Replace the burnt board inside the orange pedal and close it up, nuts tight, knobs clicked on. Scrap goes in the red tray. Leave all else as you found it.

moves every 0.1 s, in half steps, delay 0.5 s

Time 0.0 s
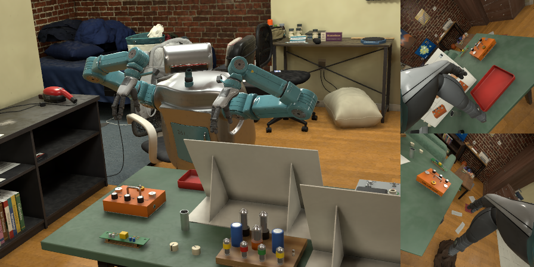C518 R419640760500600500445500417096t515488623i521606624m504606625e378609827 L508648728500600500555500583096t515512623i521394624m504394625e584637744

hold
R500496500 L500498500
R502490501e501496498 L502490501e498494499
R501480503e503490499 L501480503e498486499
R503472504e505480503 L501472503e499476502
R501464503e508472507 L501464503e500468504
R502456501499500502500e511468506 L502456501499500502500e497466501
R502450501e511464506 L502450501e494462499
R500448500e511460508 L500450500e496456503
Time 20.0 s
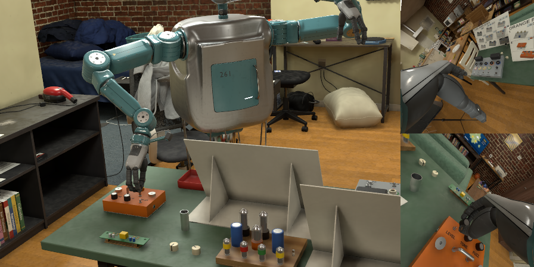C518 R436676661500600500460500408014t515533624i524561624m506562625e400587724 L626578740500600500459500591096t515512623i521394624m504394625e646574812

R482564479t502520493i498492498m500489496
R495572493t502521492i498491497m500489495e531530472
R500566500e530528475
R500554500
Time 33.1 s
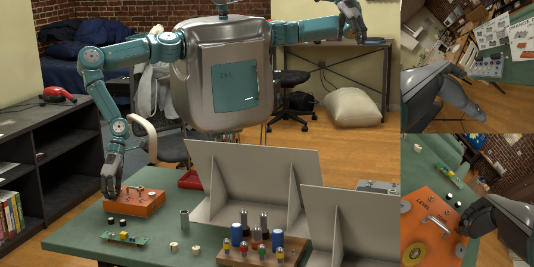C518 R414686671500600500460500408013t516532624i523560625m506561625e393585735 L626578740500600500459500591096t515512623i521394624m504394625e646575811

R500460500t501517494i499492497m499490495
R500464500t501515495i499493497m499491496
R500476500i498494498
R500488500m500491496
hold
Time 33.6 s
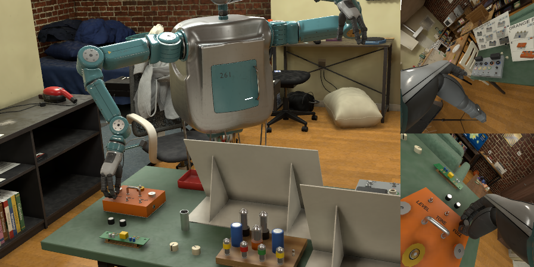C518 R413682671500600500460500409013t515532624i524559625m506561625e392583737 L626578740500600500459500591096t515512623i521394624m504394625e646575811

hold
hold
hold
R491500479
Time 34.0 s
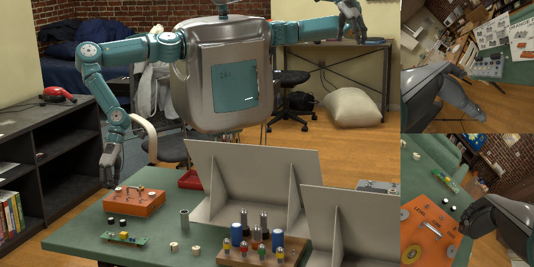C518 R413676671500600500460500409013t515532624i524559625m506561625e391581741 L626578740500600500459500591096t515512623i521394624m504394625e646575811

R478500456
R467500434
R461500417
R458500409t501517494i499492497m500490496
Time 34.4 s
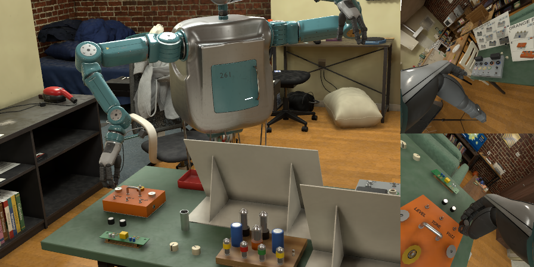C518 R413675671500600500460500409013t515532624i523560625m506561625e391581741 L626578740500600500459500591096t515512623i521394624m504394625e646575811

R457502411t501519493m500489495e532514442
R461520422t501521492i498490496m499488495e541516441
R469536435t501523491m499487494
R482562465499498502500
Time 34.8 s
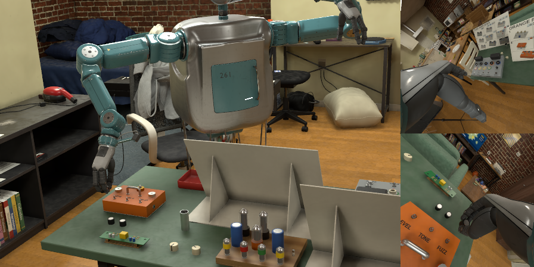C518 R407676658501600501460501408013t515532624i523560625m506561625e394584734 L626578740500600500459500591096t515512623i521394624m504394625e646575811

R492574485t502522492
R496574498
R499564502
R499546502
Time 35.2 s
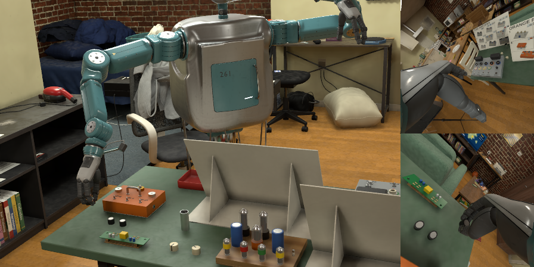C518 R399680641501600501460501408012t515533624i523559625m506561625e402588722 L626578740500600500459500591096t515512623i521394624m504394625e646574812

R500528500t502516495i499494498m499490496
R500514500t502515495
hold
Rt502518494i499493498m499490496
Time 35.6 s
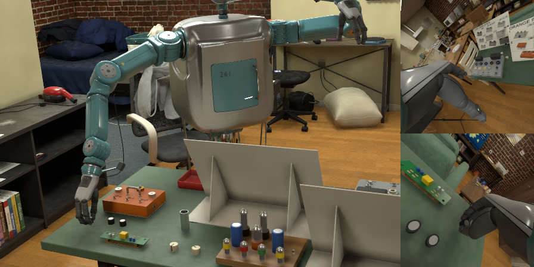C518 R398694639500600500461500408013t514532624i523559625m507561625e410597715 L626578740500600500459500591096t515512623i521394624m504394625e646574812

Rt502521493i499492497m499489495
Rt502517495i499493498m499491497
Rt501506499i500498499m500497499
Rt500499500i500501500m501500500
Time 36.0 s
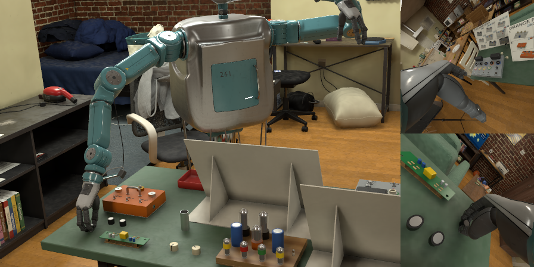C518 R398698639500600500461500408013t515532624i523559625m507561625e412600714 L626578740500600500459500591096t515512623i521394624m504394625e646574812

Rt500498500i500501500m501501500
R500504500t500498500i499502500m500502500
R500500500t500497500i499502500m500503500
R500494500t500494500i500507500m500508500
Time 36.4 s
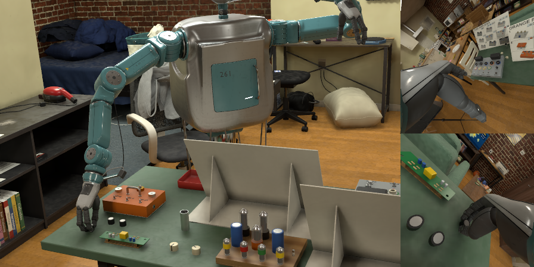C518 R398698639500600500461500408013t515532624i523559625m506561625e412600714 L626578740500600500459500591096t515512623i521394624m504394625e646574812

R500482500t500492500i501508500m500509500
R500472500t500496500m500506500
R499468502m500502500
R502466501m500499500
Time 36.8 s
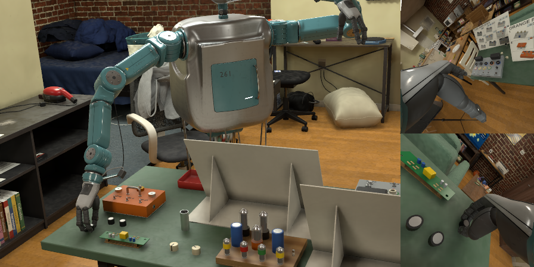C518 R398698639500600500460500408018t515529624i523562625m506563625e412600714 L626578740500600500459500591096t515512623i521394624m504394625e646574812

R500452500m500499500
R500434500
R499426502
R499426502
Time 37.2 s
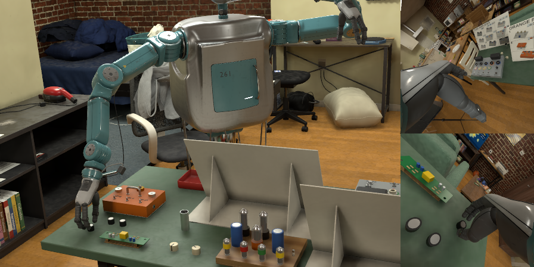C518 R398693639500600500461500408032t515523624i524569625m507571625e409596716 L626578740500600500459500591096t515512623i521394624m504394625e646574812

R500428500
R500428500
R500428500
R500428500
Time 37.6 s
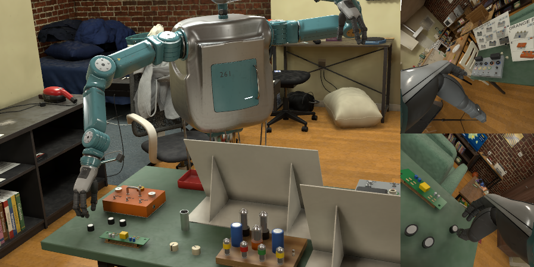C518 R398682639500600500460500408031t515524624i524570625m506570625e405591719 L626578740500600500459500591096t515512623i521394624m504394625e646574812

R500438500
R500452500
R500474500
hold
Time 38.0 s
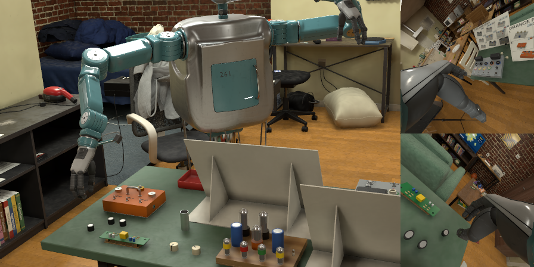C518 R398664639500600500460500408031t515524624i524570625m506570625e398584727 L626578740500600500459500591096t515512623i521394624m504394625e646574812

hold
hold
hold
R504500500500502496500
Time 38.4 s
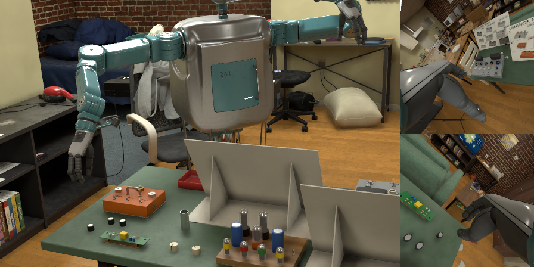C518 R398654639500600500461500408031t515524624i524570625m506570625e396582730 L626578740500600500459500591096t515512623i521394624m504394625e646574812

R512498500497504489500
R519496499494506481500
R526494498494510474500
R532490495490512467500
R540484494488516459500
R542476493487520449500
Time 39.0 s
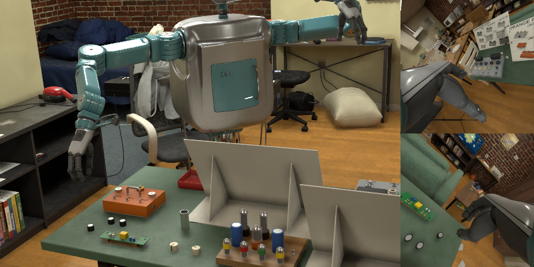C518 R399654639501600500460501408031t515524624i524570625m506570625e396582730 L626578740500600500459500591096t515512623i521394624m504394625e646574812

R543468492486522442500
R544458490484526437500
R541446488484532430500
R533436486482536424500
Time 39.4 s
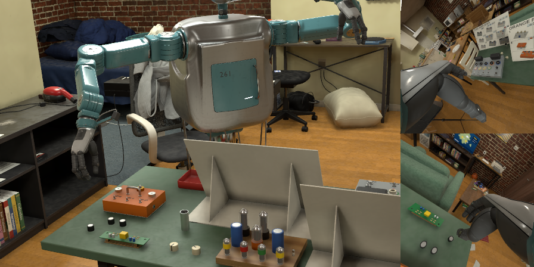C518 R406652638523597493453504412031t515524624i524570625m506570625e394582733 L626578740500600500459500591096t515512623i521394624m504394625e646574812

R520426484481540417500
R504420484483544411500
R487416486483548406500
R466418491485552403500
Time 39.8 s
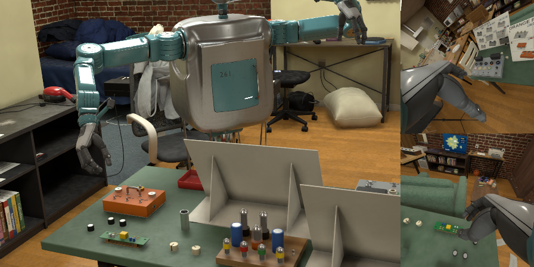C518 R417643636559577475442518420031t515524624i524570625m506570625e392581737 L626578740500600500459500591096t515512623i521394624m504394625e646574812

R446426495485554398500
R424438502487558395500
R407458511489560394500e492522539
R396480523492562393500e494516536
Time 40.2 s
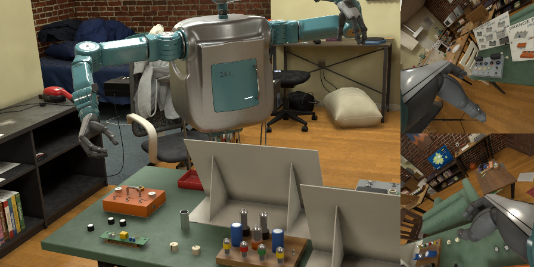C518 R420625631580526445440547435031t515524624i524570625m506570625e390581743 L626578740500600500459500591096t515512623i521394624m504394625e646574812

R395500534493564391500e496524537
R400524541494564390500e499528531
R415544547495562392500e501530528
R436558551498558394500e503532524
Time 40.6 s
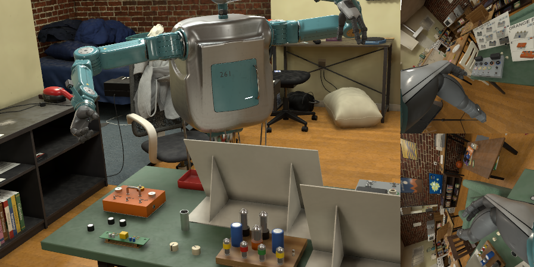C518 R405608629545467417465579450031t515524624i524570625m506570625e388587752 L626578740500600500459500591096t515512623i521394624m504394625e646574812

R460572553502554396500e506536519
R486582554505550398500e507538520
R514590553509546400500e510542515
R539592553514542403500e510538510
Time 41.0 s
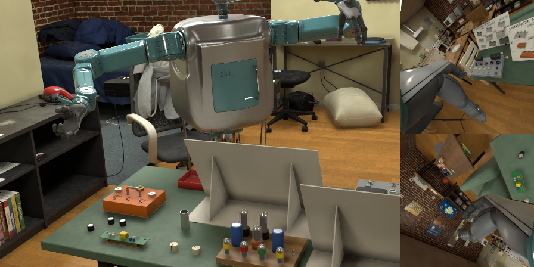C518 R381609637469456416512586451031t515524624i524570625m506570625e387593759 L626578740500600500459500591096t515512623i521394624m504394625e646574812

R562584550517536409500e511536508
R581574548520530413500e513536505
R593564546522524418500e514534503
R600550546524518427500e515534501
